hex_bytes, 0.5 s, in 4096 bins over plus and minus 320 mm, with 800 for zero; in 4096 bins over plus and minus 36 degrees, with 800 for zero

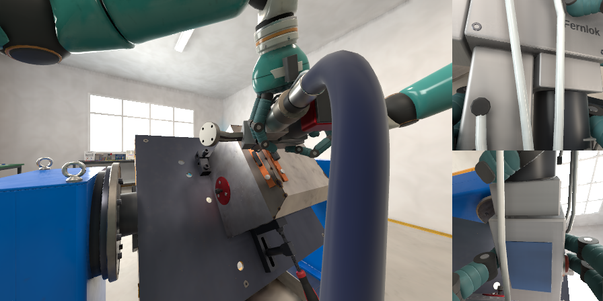R 152 -34 369, -96 23 17, -21 -97 15, 54, tips 0 -29 146, 12 39 146, -12 45 147. L 116 -23 286, 27 88 40, 96 -29 0, 71, tips 0 51 144, 12 -38 146, -12 -35 145. Base. Head 3 0. Camera 1098, 0 0 100, 100 0 0

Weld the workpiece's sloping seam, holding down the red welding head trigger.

8157C47F2800800800AFF8008008008008008008008008007CE8088218008008008E0800800800800800800800800800800800800800800
